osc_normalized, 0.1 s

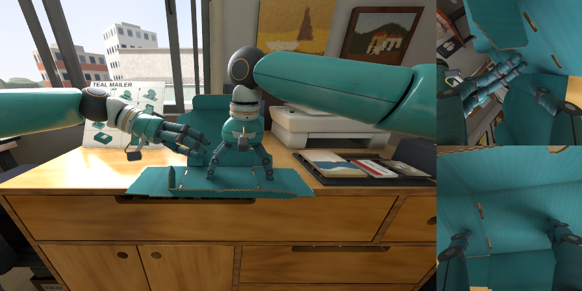R 522 -53 17, 6 0 -100, 8 100 1, 126, tips 0 -75 146, 12 74 147, -12 75 146. L 536 52 74, 2 -88 -47, 71 34 -61, 69, tips 0 43 145, 12 -43 147, -12 -43 147. Base. Head 0 23. Camera 199 0 230, 92 0 -39, 0 -100 0

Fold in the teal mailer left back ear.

[0.000, 0.000, 0.000, 0.000, 0.000, 0.000, -0.85, 0.000, 0.000, 0.000, 0.000, 0.000, 0.000, 0.000, 0.000, 0.000, 0.005, -0.006, -0.003, 0.000, 0.000, 0.000, -0.09, 0.000, 0.000, 0.000, 0.000, 0.000, 0.000, 0.000, 0.000, 0.000, 0.000, 0.000, 0.000, 0.000, 0.000]
